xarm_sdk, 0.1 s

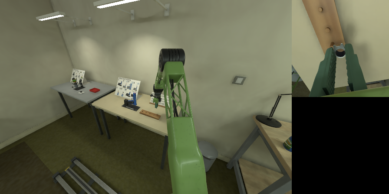R 882 -163 113, 1 1 -100, 74 -67 0, 17. Base. Head -14 29. Camera 28 173 761, 85 -21 -49, -24 -97 0
arm.set_servo_cartesian([882.3, -162.5, 113.4, 179.9, -1.0, 48.2])
arm.set_gripper_position(142)
base.move(0.0, 0.0, 0.0)
head.move(-13.9, 29.3)

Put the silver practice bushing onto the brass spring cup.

arm.set_servo_cartesian([910.1, -132.1, 147.8, 179.3, -1.7, 64.1])
arm.set_gripper_position(3)
